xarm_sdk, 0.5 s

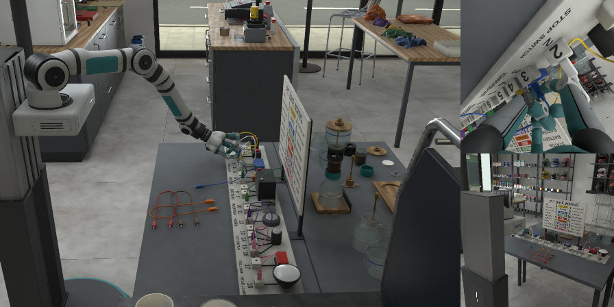R 733 335 56, 85 -17 -50, 48 -11 87, 38, tips 0 28 99, 13 2 142, 16 21 108, -16 21 108, -11 2 140. Base. Camera 561 -1636 1022, 6 90 -44, 100 -6 2
arm.set_servo_cartesian([732.7, 334.9, 56.2, 119.8, -0.9, 78.3])
arm.set_gripper_position(207)
arm.move_thumb(0.0, 28.4, 99.4)
arm.move_index(12.9, 2.5, 141.5)
arm.move_middle(15.6, 21.4, 108.2)
arm.move_ring(-16.2, 21.4, 108.3)
arm.move_little(-10.8, 2.1, 140.3)
base.move(0.0, 0.0, 0.0)

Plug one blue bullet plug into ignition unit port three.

arm.set_servo_cartesian([731.8, 332.1, 48.9, 120.3, -0.8, 89.4])
arm.set_gripper_position(206)
arm.move_thumb(0.0, 28.3, 99.5)
arm.move_index(-0.2, -2.3, 135.1)
arm.move_middle(15.7, 21.7, 108.7)
arm.move_ring(-16.3, 21.9, 108.9)
arm.move_little(0.5, -1.9, 135.0)
